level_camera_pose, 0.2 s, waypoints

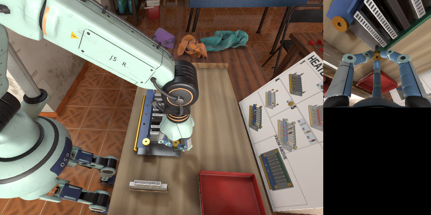R 30 474 244, 0 100 0, 97 0 23, 19, tips 0 -17 146, 15 9 146, -15 9 146. Base. Camera 566, -3 77 64, 100 3 0
R508618311500600500597500523019t500500500i500500500m500500500 B500500500

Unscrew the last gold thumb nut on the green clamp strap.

R508617311500600500598500520013t500501500i499500500m501500500
